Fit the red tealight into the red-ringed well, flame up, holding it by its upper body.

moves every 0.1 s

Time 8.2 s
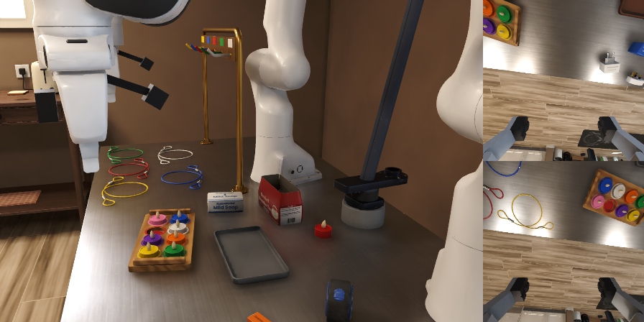C518 R421540496500600500540500408080e516447555 L450542382500600500540500408080e563453392

L500500500500500500480
L503501502
L507503506500501500500
L515506514500503499500
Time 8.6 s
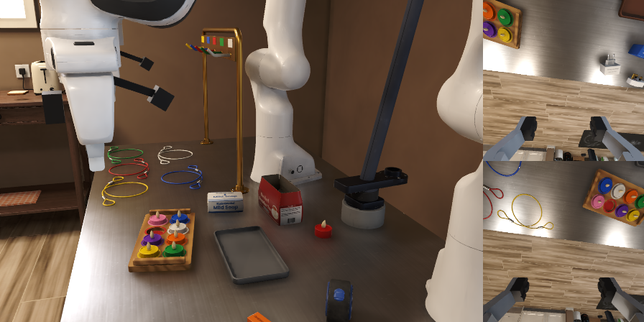C518 R421540496500600500540500408080e516447555 L452543384500600500539500408060e564452393

L524510521500504499500
L532513527500504499500
L536515530500505498500
L538516532500506498500
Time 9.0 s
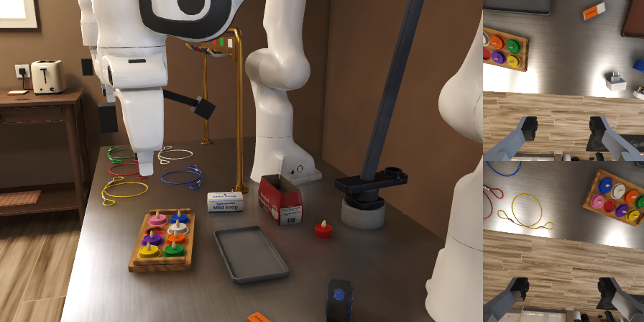C518 R421540496500600500540500408080e516447555 L464548394502600500533499405060e573449395

L538515532500505498500
L538515532500505498500
L538516532500505498500
L538516532500506498500
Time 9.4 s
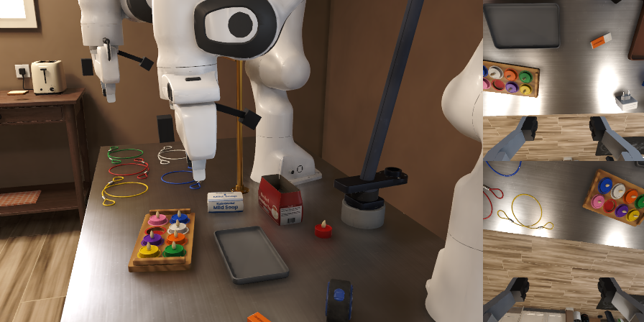C518 R421540496500600500540500408080e516447555 L484556411505600499524498403060e584447399

L538515532500506498500
L537515532501505498500
L538516532501505498500
L538516532501506498500
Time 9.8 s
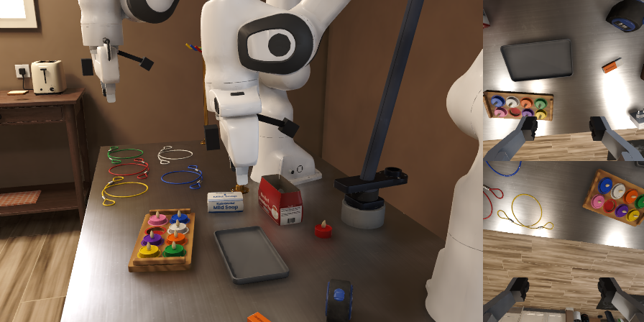C518 R421540496500600500540500408080e516447555 L498562424507600499517498401060e592447401

L538515532500506498500
L537515532500505498500
L538515532501505498500
L538516532501506498500
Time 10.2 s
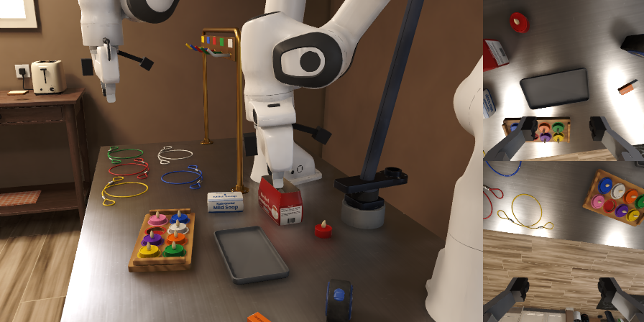C518 R421540496500600500540500408080e516447555 L517570440509600499507498400060e598447402

L538516532501506498500
L537517532501505498500
L536519532501505498500
L535523530501506498500
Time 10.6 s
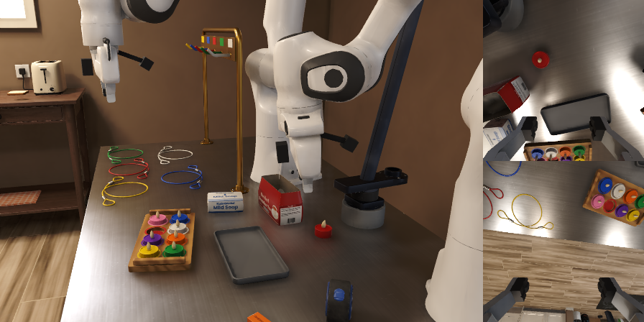C518 R421540496500600500540500408080e516447555 L534579454512599498499499400060e597447404

L533528529501506498500
L528532524501505498500
L520535518501503499500
L512530511502502499500
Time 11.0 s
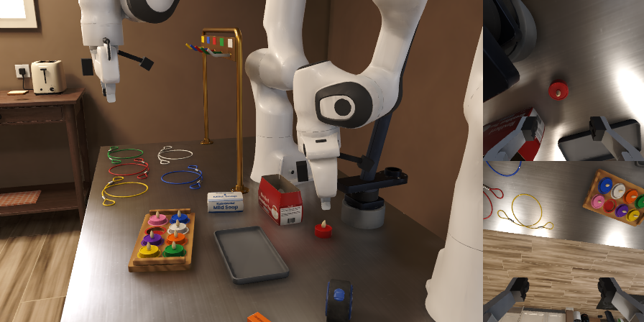C518 R421540496500600500540500408080e516447555 L545593463514599498492499400060e583449412

L505522505
L501512503501500500500
hold
hold
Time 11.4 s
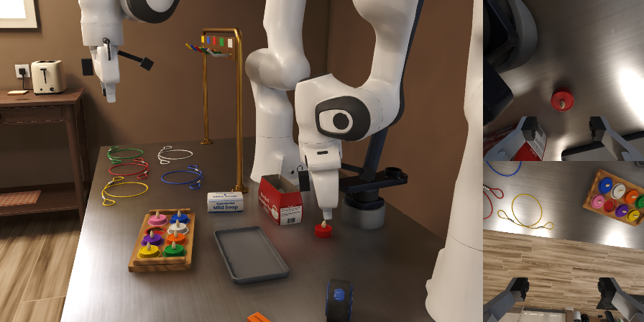C518 R421540496500600500540500408080e516447555 L546597465514599499492500400060e575451415

hold
hold
L499507500
L499514501
L500521501
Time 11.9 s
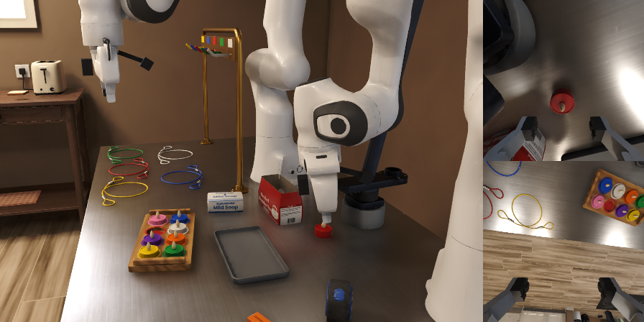C518 R421540496500600500540500408080e516447555 L545600465514599499492500400060e571453416

L500525501
L500521500
L500513500
L500506500
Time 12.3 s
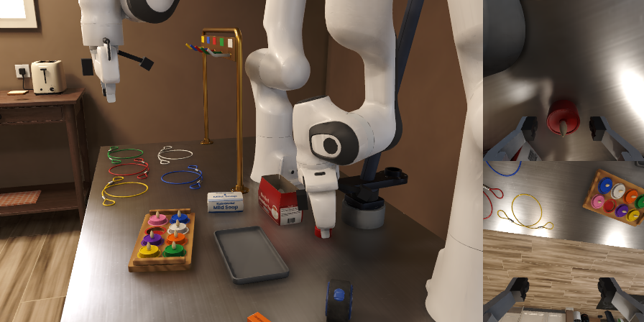C518 R421540496500600500540500408080e516447555 L545608465514599499492500400060e561458422

R500500500
hold
L500500500500500500460
L500500500500500500460
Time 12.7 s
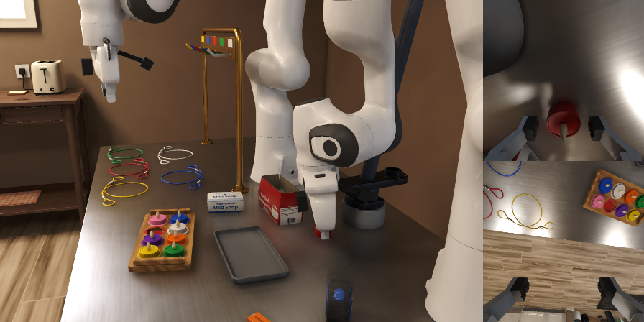C518 R421540496500600500540500408080e516447555 L545609465514599499492500400050e560459422

L500500500500500500460
L500500500500500500460
L500500500500500500490
L500500499500500500490
L500500499500500500490
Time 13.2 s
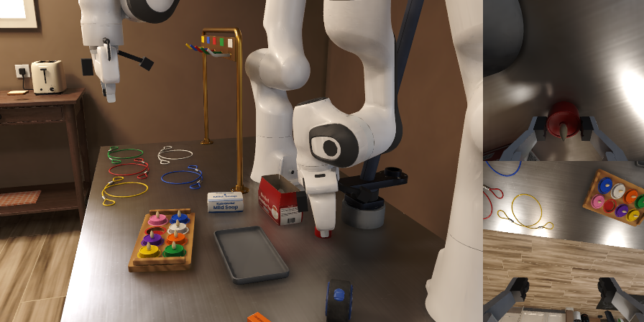C518 R421540496500600500540500408080e516447555 L545609465514599499492500400037e560459422

L500500500
hold
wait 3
L500494500
L498486500
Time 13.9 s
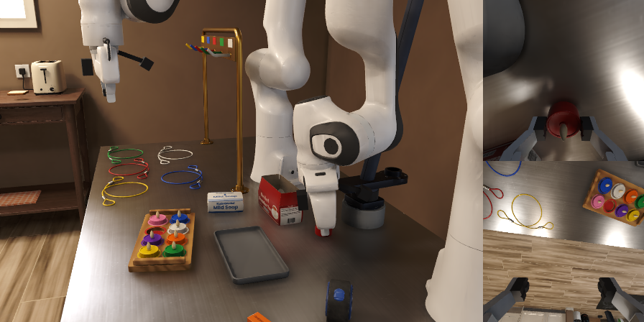C518 R421540496500600500540500408080e516447555 L545607465514599499492500400037e561458421

L491475501500497500500
L482468500500493500500
L469469500500490499500
L457476500500486499500
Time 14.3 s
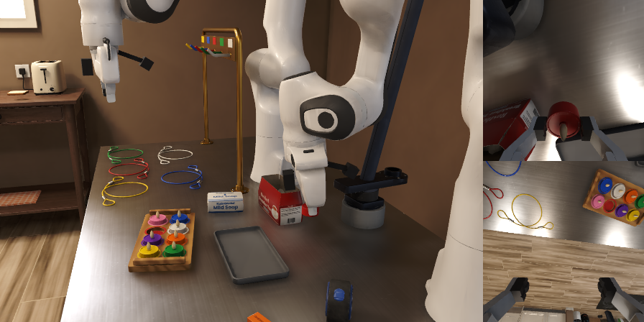C518 R421540496500600500540500408080e516447556 L535595465514599501504501400037e572452414

L450486499499484499500
R500500500 L448494499500484500500
L447498499500485501500
L447499499500485501500
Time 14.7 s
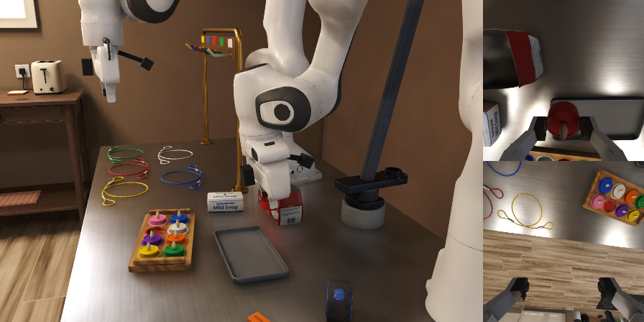C518 R421540496500600500540500408080e516447555 L511592464514599503528499404037e564454412

L448500499500484501500
L448500499501484501500
L448500500501485501500
L447500500500485501500
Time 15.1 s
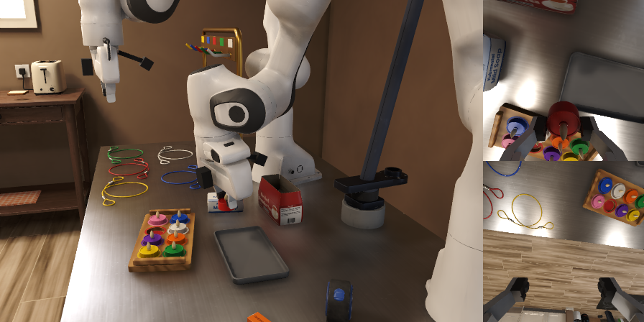C518 R421540496500600500540500408080e516447556 L491592463513599507548500412037e552460412

L448500500500485501500
L448500499501485501500
L448502500501485501500
L449506500500485501500
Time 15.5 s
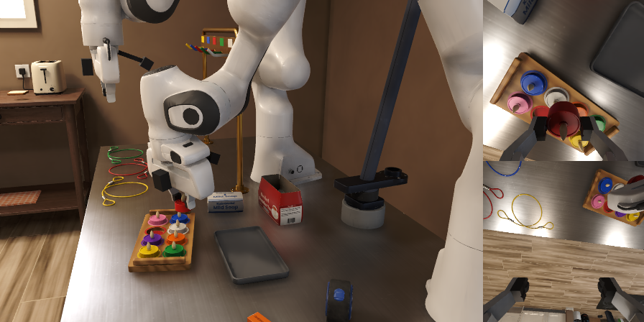C518 R421540496500600500540500408080e516447556 L467592463511599509568500426037e542468413

L455513500500490501500
L464519500501495501500
L479519501
L492514501500499501500
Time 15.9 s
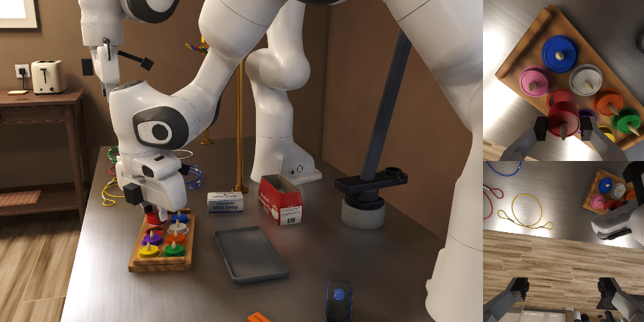C518 R421540496500600500540500408080e516447555 L451600462510599511575499434037e532479415

L498507502
hold
hold
L501500500
hold
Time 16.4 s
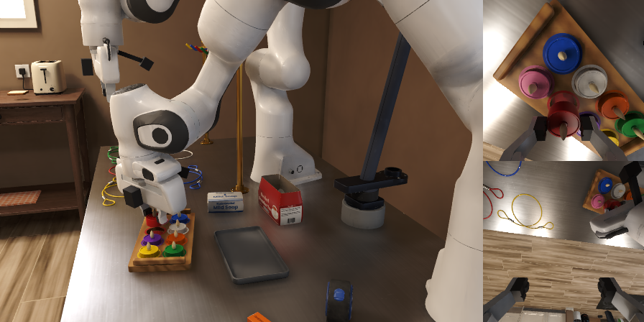C518 R421540496500600500540500408080e516447555 L451601462509599510575500434037e531480416

L500502500
L500504500
L500506500
L500505500
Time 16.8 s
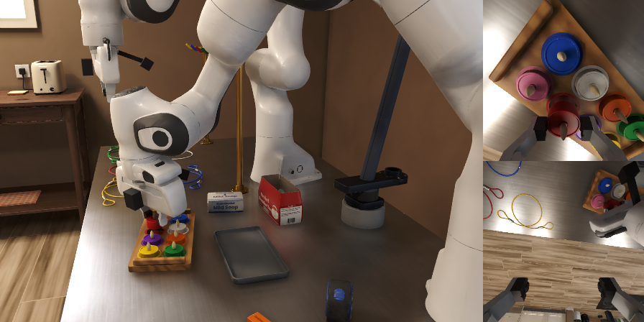C518 R421540496500600500540500408080e516447555 L451603462509599510575500434037e530481416

L500505500
L500505500
L500505500
L500505500
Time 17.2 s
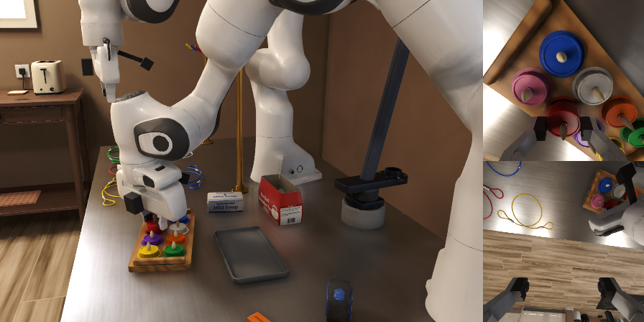C518 R421540496500600500540500408080e516447555 L451605462509599510575500434037e530482416

L500505500
L500505500
L500505500
L500505500
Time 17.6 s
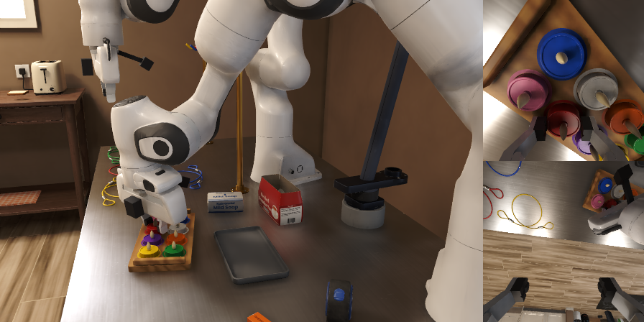C518 R421540496500600500540500408080e516447555 L451607462509599510575500434037e529483416

hold
hold
L500501500500500500512
hold
hold
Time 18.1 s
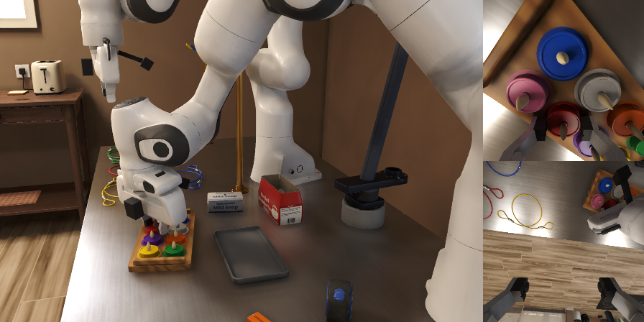C518 R421540496500600500540500408080e516447555 L451608462509599510575500434037e528484416

hold
L500499500
L500493500
L500485500
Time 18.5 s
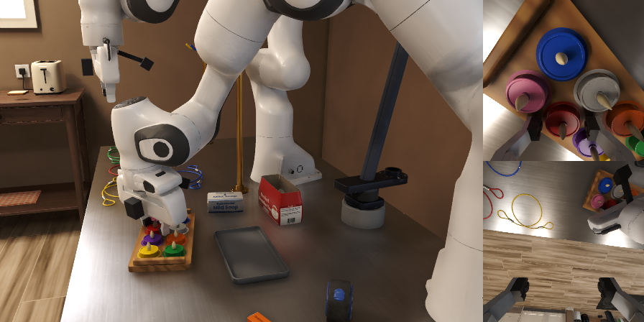C518 R421540496500600500540500408080e516447555 L451608462509599510575500434049e529483416

L500471500
L500459500500500500531
L499453500
L500456500
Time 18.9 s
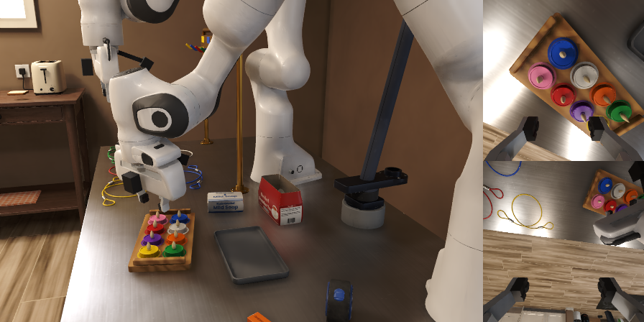C518 R421540496500600500540500408080e516447555 L451591462509599510575500434065e535474414

L500467500
L500479500
L500491500
hold
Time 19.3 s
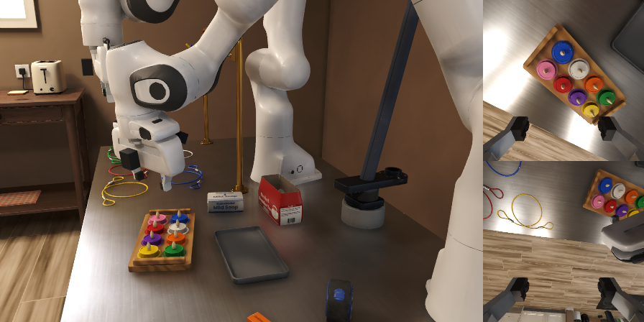C518 R421540496500600500540500408080e516447555 L451580462509599510575500434080e539470413

hold
hold
hold
hold
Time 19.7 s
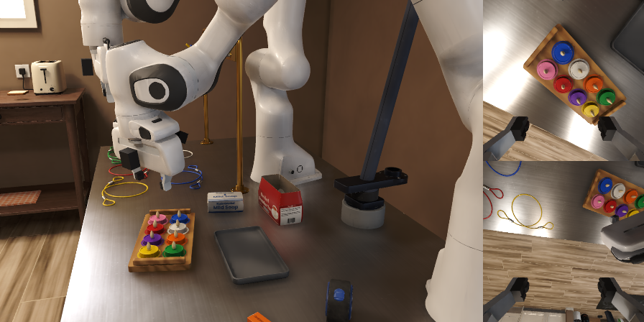C518 R421540496500600500540500408080e516447555 L451581462509599510575500434080e539470413

hold
hold
hold
hold
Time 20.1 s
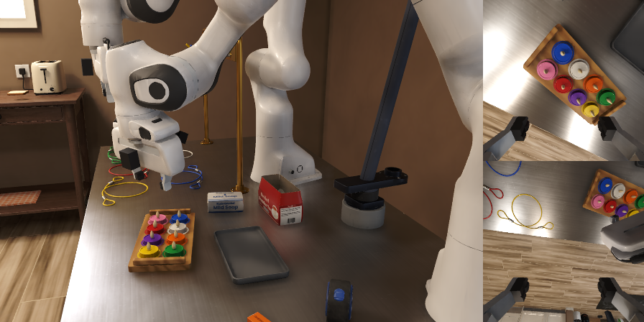C518 R421540496500600500540500408080e516447555 L451581462509599510575500434080e539470413

done
